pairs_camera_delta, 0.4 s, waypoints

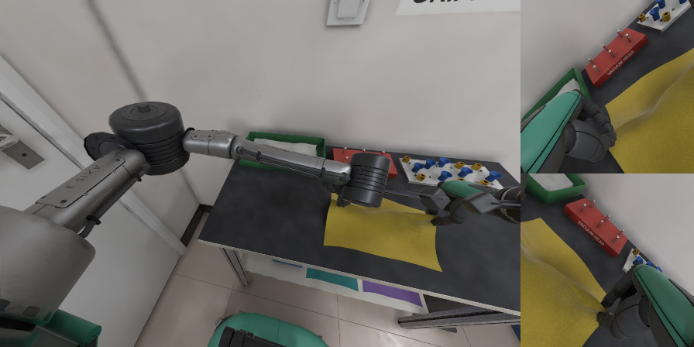R 407 99 410, 5 69 72, 11 -72 68, 0, tips 14 33 124, 18 45 124, 7 45 63, -10 43 56, -22 42 51. L 206 72 451, 4 68 73, -34 70 -63, 0, tips 16 -42 122, 16 -55 124, 6 -45 62, -10 -43 56, -22 -42 51. Base. Head 14 35. Camera 445, -5 -68 -73

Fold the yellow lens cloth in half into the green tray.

R: position x=+1 y=-14 z=-9 rotation rx=-0.1 ry=-0.5 rz=-0.6 thumb thumb_x=+3 thumb_y=+19 thumb_z=-6 index index_x=+3 index_y=-17 index_z=-9 middle middle_x=+0 middle_y=-1 middle_z=+1 ring ring_x=+0 ring_y=+0 ring_z=-1 little little_x=+1 little_y=-1 little_z=+0 | L: position x=+0 y=-10 z=-12 rotation rx=-0.4 ry=+0.2 rz=+0.9 thumb thumb_x=+1 thumb_y=-13 thumb_z=-5 index index_x=+2 index_y=+13 index_z=-6 middle middle_x=+0 middle_y=+1 middle_z=+1 ring ring_x=+0 ring_y=+0 ring_z=+0 little little_x=+0 little_y=+0 little_z=+0 | base forward=+0 left=+1 turn_left=+0.0
